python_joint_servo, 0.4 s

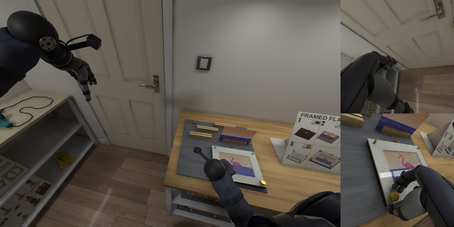R joints -18 12 -5 130 -28 -103 73, 327 -326 48, 0 0 -100, 31 -95 0, 30, tips 15 24 124, 24 69 125, 6 69 125, -10 40 63, -22 39 58. L joints 92 32 -63 93 61 -97 51, 610 143 441, 0 0 -100, -100 0 0, 96, tips 15 12 123, 21 -106 124, 4 -106 125, -13 -107 122, -28 -104 102. Torso joints 768. Base. Camera 131 -23 687, 72 -21 -66, -28 -96 0
right.servo_j([-0.312, 0.209, -0.094, 2.264, -0.485, -1.798, 1.278])
right.gripper.move(0.030)
right.move_thumb(0.015, 0.024, 0.124)
right.move_index(0.024, 0.069, 0.125)
right.move_middle(0.006, 0.069, 0.125)
right.move_ring(-0.010, 0.040, 0.063)
right.move_little(-0.022, 0.039, 0.058)
left.servo_j([1.606, 0.566, -1.091, 1.618, 1.066, -1.701, 0.899])
left.gripper.move(0.096)
left.move_thumb(0.015, 0.012, 0.123)
left.move_index(0.021, -0.106, 0.124)
left.move_middle(0.004, -0.106, 0.125)
left.move_ring(-0.013, -0.107, 0.122)
left.move_little(-0.028, -0.104, 0.102)
torso.move(0.768)
base.move(0.000, 0.000, 0.000)

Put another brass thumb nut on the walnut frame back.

right.servo_j([-0.285, 0.332, -0.076, 2.310, -0.302, -1.724, 1.107])
right.move_thumb(0.015, 0.025, 0.124)
right.move_index(0.024, 0.070, 0.125)
right.move_ring(-0.010, 0.040, 0.066)
right.move_little(-0.021, 0.039, 0.059)
left.servo_j([1.606, 0.565, -1.091, 1.613, 1.066, -1.699, 0.895])
